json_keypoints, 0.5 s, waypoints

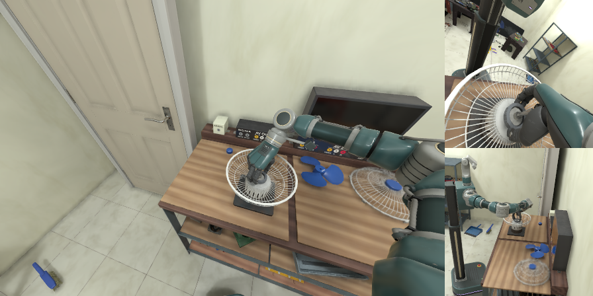R 460 -203 137, 0 -1 -100, -50 87 -1, 47, tips 15 13 124, 24 75 125, 6 76 125, -10 40 63, -21 39 56. Base. Camera 136 -16 595, 74 -10 -67, -14 -99 0
{"arm": {"points": [459.5, -201.6, 257.2, 476.8, -232.0, 137.7, 443.2, -174.0, 136.8], "thumb": [14.8, 13.0, 124.4], "index": [24.4, 74.6, 125.2], "middle": [6.1, 75.7, 125.3], "ring": [-9.9, 40.4, 62.7], "little": [-20.9, 38.9, 56.4]}, "base": [0.0, 0.0, 0.000]}

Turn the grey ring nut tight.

{"arm": {"points": [460.9, -202.0, 256.6, 450.7, -227.0, 136.7, 473.4, -179.7, 136.4], "thumb": [15.8, 30.3, 122.3], "index": [23.1, 64.0, 123.3], "middle": [5.6, 63.8, 122.4], "ring": [-9.7, 41.3, 57.2], "little": [-20.6, 39.7, 52.5]}, "base": [-0.2, 0.0, 0.000]}
